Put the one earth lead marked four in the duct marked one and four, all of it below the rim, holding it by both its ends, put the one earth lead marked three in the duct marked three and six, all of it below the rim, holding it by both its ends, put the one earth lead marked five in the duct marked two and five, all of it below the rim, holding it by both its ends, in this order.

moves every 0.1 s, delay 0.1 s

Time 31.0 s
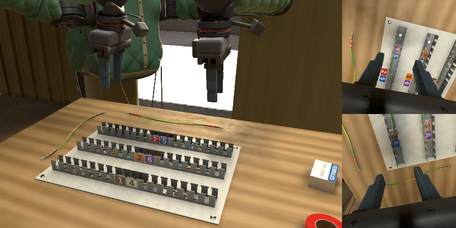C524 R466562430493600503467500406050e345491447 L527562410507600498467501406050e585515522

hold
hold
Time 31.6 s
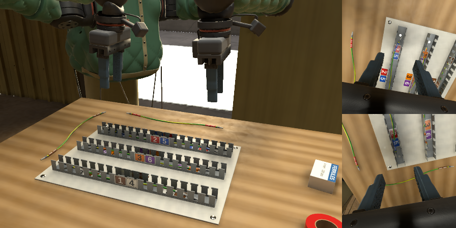C524 R466562430493600503467500406050e345491447 L527562410507600498467501406050e585515522

hold
hold
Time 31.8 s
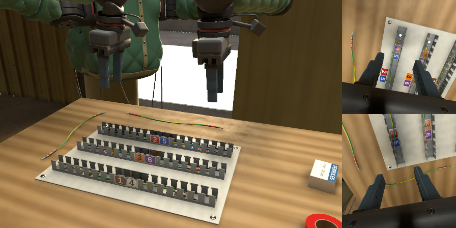C524 R466562430493600503467500406050e345491447 L527562410507600498467501406050e585515522

done
